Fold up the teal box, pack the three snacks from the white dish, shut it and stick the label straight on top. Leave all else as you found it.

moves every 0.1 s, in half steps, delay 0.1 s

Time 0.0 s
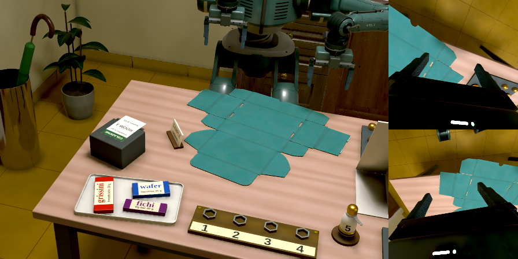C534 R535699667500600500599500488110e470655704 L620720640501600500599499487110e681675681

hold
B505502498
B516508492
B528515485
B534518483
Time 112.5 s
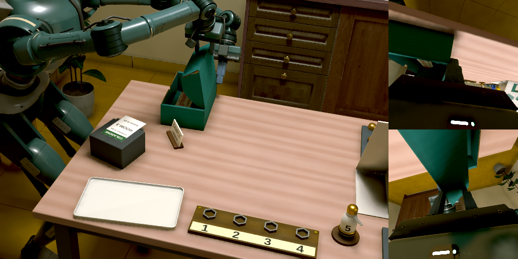C534 R515699655511588546403499523040e449658582 L532730658487579440597499477000e480685736

R469542506494500477503 L500502498500500502500
R472548505494500477500
R476552504494500477503
R482552503494500479500
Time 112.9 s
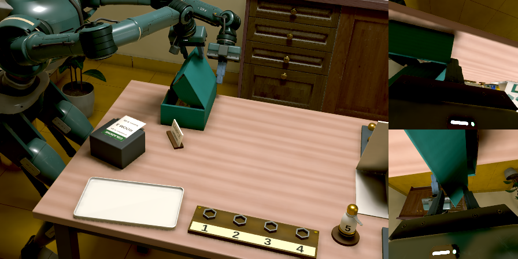C534 R508707656526587542404517523047e445656575 L532730658486579440597500477000e480685736

R488552502494500481500
R494554501494500479500
R498552498494500479500
R502536498
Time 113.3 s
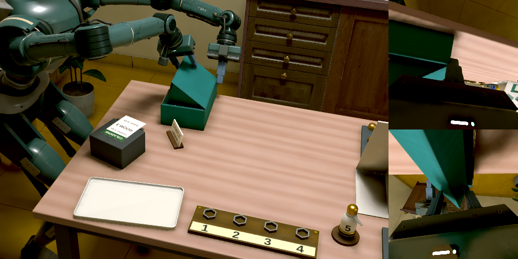C534 R503717658538584539408532522050e443654573 L532730658487579440597499478000e480685736

hold
R509512496
R509510496500500500508
R509510496
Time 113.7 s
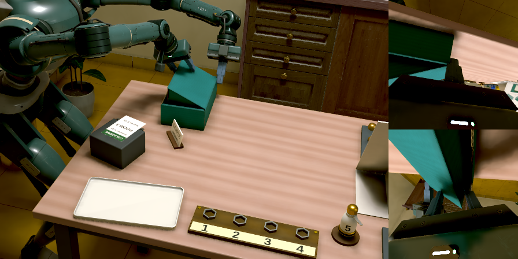C534 R502719658541583539409535521050e443654573 L533730658487579440597499478000e480685736

R507510497500502502521
R498514498503502516500
R486516503506500529500
R482520503509500535500
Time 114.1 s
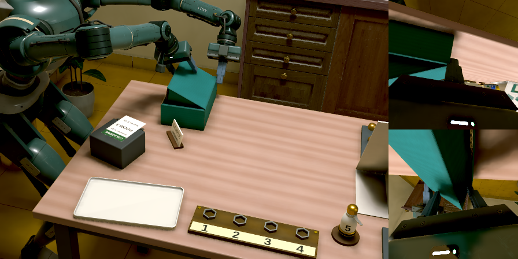C534 R502720658535585540406528522071e444657573 L532730658486579440597500477000e480685736

R480526504509500535500 L500494502502500500500
R484526503506500529500 L510460512512500498500
R490524502504500524500 L516426521519502494540
R494516501505500513500 L511424514520510490540
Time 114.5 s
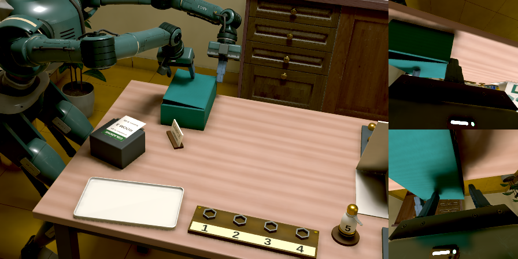C534 R499725658515588545403504523071e447664574 L534724660487582444597500477000e480679734

R498504498501498506460 L501442504518522486540
R500470492500500502460 L486456488508544480540
R502438479500500500460 L473464475499564474537
R506440446502500500460 L463474464494574471500
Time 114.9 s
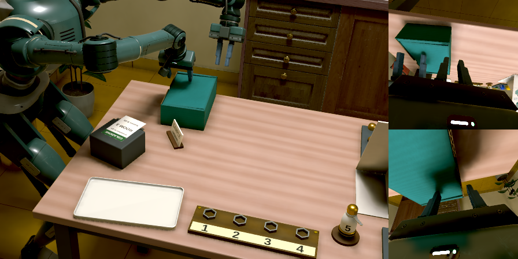C534 R498721657511588546403500523053e445662573 L532712659486589456588490453031e480672727

R512462412502500500464 L455482458494576471500
R513476398504500499500 L457486455496576470500
R511482398 L457488457494574471500
R513484396502500500500 L458488459494574471500
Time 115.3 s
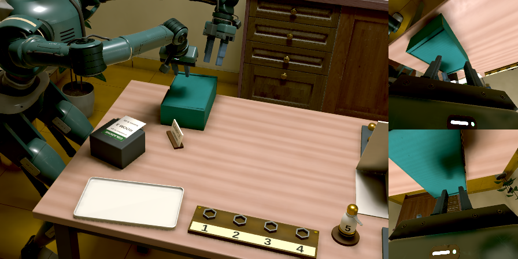C534 R501713635511587548403500523013e437664561 L522708649483591463537471412054e480670722

R513484396502500500500 L460490459494576471500e497482472
R511484396502500500500 L462490460495576472500e495484472
R511484396502500500500 L462492462495574472500
R513484396502500500500 L462494462492574471500
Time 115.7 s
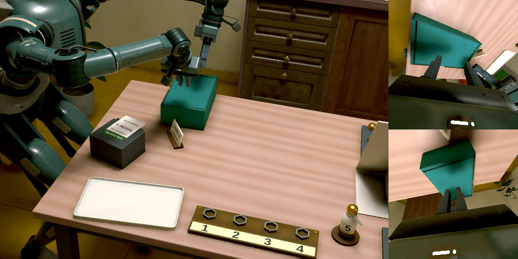C534 R503709615512586549403500523013e429666553 L514705641483593469483466407054e479667717

R513484398502500500500 L462494460490574469500
R512484400502500500500 L464494458486574468500
R509486409502500500500 L464498458482572469500
R509488429e496496499 L462500458480572471500
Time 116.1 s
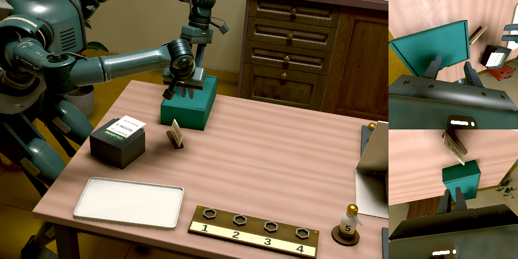C534 R506705590512585551403500523013e425668550 L504704631489594468424471441054e479667715

R507492450e496494501 L462498458478572472500
R503496475500500500500 L462498458478572470500
R500500492 L462500460478572470500
L462500460480572469500
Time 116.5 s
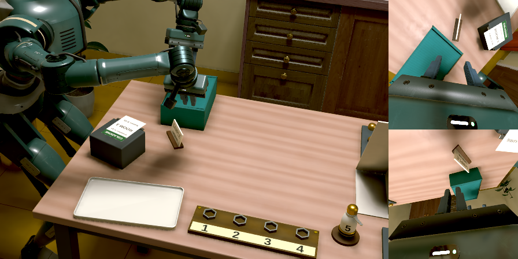C534 R506704583512585552403500523013e425667550 L497704623490591460402484488054e479670714

L460500461480570469500
L458500459478572470500
L460500459478572472500
L460502461480572471500
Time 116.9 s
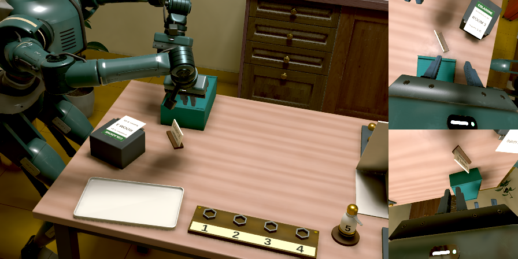C534 R507704583512585551403500523013e425667550 L487704613486586452413513548054e479675711

L458504461480572469500
L460504463478572468500
L465504464476570468500
L467508468472568469500
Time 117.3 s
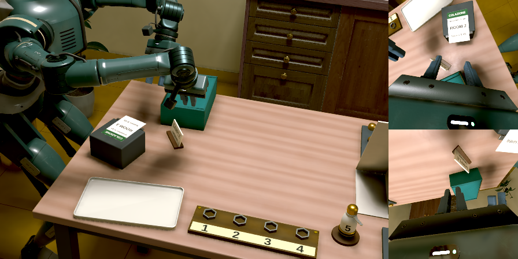C534 R507704583512585551403500523013e425667550 L478705605479582448457540581054e478679705

L470508469468568469500
L467514468466568470500
L465518464466566470500
L472518471466564470500
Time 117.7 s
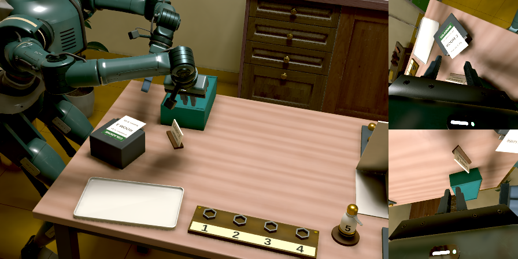C534 R507704583512585551403500523013e425667550 L471707598469575442504562578054e477687701

L480514481470556473500
L490514492483534483500
L496514499
hold
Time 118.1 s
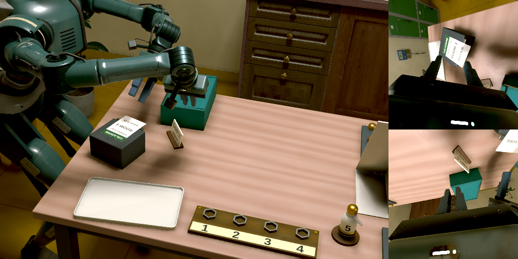C534 R507704583512585551403500523013e425667550 L468711595461571441539571559054e475692698

L502504502500500500500
hold
L500500500
L500502500
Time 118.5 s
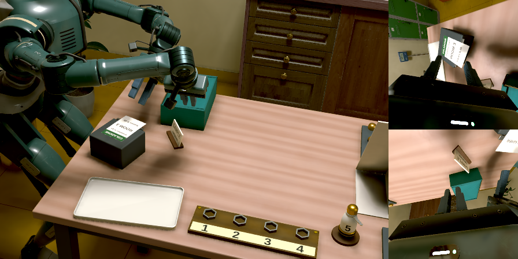C534 R507704583512585551403500523013e425667550 L468712595461571441539571559054e475693698

L502520498
L505538493
L500546490
L494546489
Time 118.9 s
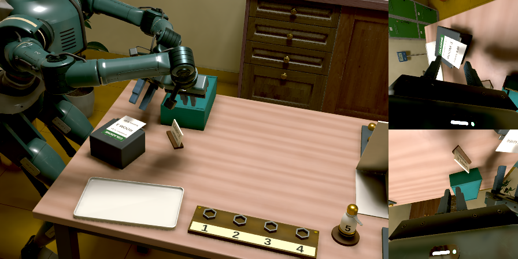C534 R507704583512585551403500523013e425667550 L468718594461571441539571559054e474696698

L491534485
L489522484
L488512482
L491508483
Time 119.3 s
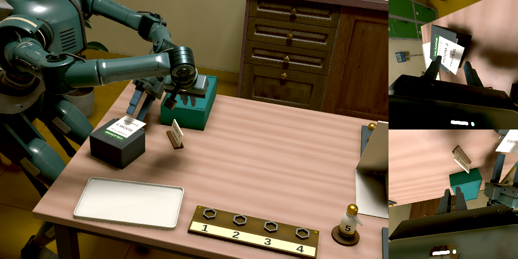C534 R507704583512585551403500523013e425667550 L466724590461571441539571559054e473699695

L494504491
hold
L500500500
L500500500500500500466
hold
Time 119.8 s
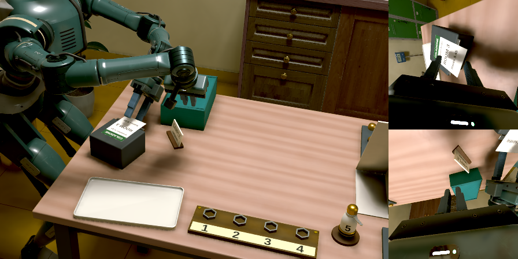C534 R507704583512585551403500523013e425667550 L465725589461571441539571559054e472699694

hold
hold
hold
hold
